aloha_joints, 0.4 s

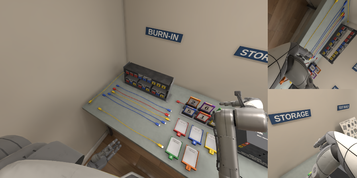R joints 14 14 -10 120 -24 -81 89, 641 -320 310, 70 19 -69, 41 -89 18, 73, tips 9 -10 133, 17 111 135, 6 47 81, -11 43 72. L joints -56 30 -33 135 40 12 122, 247 191 184, 78 -46 43, -50 -3 87, 104, tips 9 10 133, 25 -112 135, 6 -113 135, -11 -113 131. Torso joints 911. Base. Head 22 47. Camera 127 29 766, 63 26 -73, 38 -93 0
[-0.980, 0.530, -0.574, 2.350, 0.703, 0.202, 2.127, 1.00, 0.009, 0.010, 0.133, 0.025, -0.112, 0.135, 0.006, -0.113, 0.135, -0.011, -0.113, 0.131, 0.240, 0.239, -0.182, 2.102, -0.414, -1.414, 1.549, 0.70, 0.009, -0.010, 0.133, 0.017, 0.111, 0.135, 0.006, 0.047, 0.081, -0.011, 0.043, 0.072, 0.911, 0.000, 0.000, 0.000, 0.385, 0.814]

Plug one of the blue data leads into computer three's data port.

[-0.980, 0.535, -0.576, 2.349, 0.703, 0.209, 2.127, 1.00, 0.009, 0.010, 0.133, 0.025, -0.112, 0.135, 0.006, -0.113, 0.135, -0.011, -0.113, 0.131, 0.238, 0.239, -0.184, 2.108, -0.416, -1.415, 1.549, 0.70, 0.009, -0.010, 0.133, 0.017, 0.112, 0.135, 0.006, 0.047, 0.081, -0.011, 0.043, 0.072, 0.911, 0.033, 0.089, 0.247, 0.385, 0.814]
